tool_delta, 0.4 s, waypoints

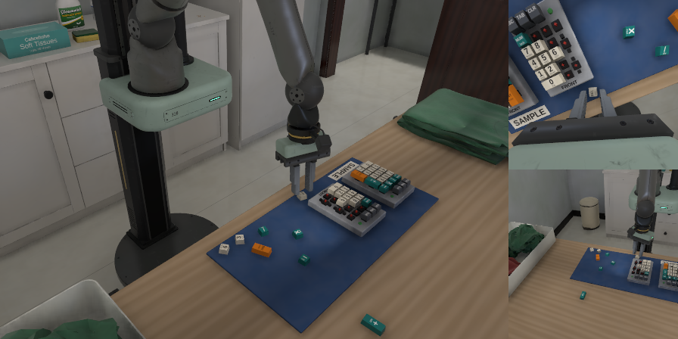R 122 561 740, 6 99 -12, -90 0 -43, 24. Base. Camera 596, 1 57 82, 100 -2 0

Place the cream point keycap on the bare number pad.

R501500516500501499500 B500500500
